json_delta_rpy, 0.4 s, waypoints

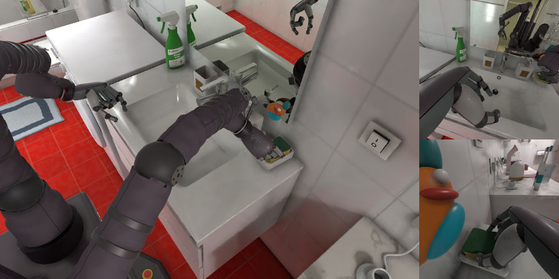R 782 -31 153, 64 -6 -77, -9 -100 0, 31, tips 15 9 140, 15 74 141, 7 35 79, -9 32 69, -22 32 61. L 387 316 272, 35 -61 -71, -86 -50 0, 19, tips 15 -17 139, 15 -66 141, 7 -35 79, -9 -32 70, -23 -32 63. Camera 242 -373 919, 38 51 -77, 81 -59 1

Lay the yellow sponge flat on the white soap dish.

{"right": {"position": {"x": 0.0, "y": 0.0, "z": 0.3}, "grip": 0.28, "thumb": {"thumb_x": 0.0, "thumb_y": -3.0, "thumb_z": 0.0}, "index": {"index_x": 0.0, "index_y": 3.0, "index_z": -1.0}, "middle": {"middle_x": 0.0, "middle_y": 0.0, "middle_z": -0.8}, "ring": {"ring_x": 0.0, "ring_y": -0.1, "ring_z": 0.0}, "little": {"little_x": 0.0, "little_y": 0.0, "little_z": 1.0}}, "left": {"position": {"x": 0.0, "y": -0.2, "z": 0.1}, "thumb": {"thumb_x": -0.5, "thumb_y": 0.2, "thumb_z": 0.0}, "middle": {"middle_x": 0.0, "middle_y": 0.0, "middle_z": 0.1}, "ring": {"ring_x": 0.0, "ring_y": -0.1, "ring_z": -0.5}, "little": {"little_x": 0.1, "little_y": -0.1, "little_z": -0.4}}}
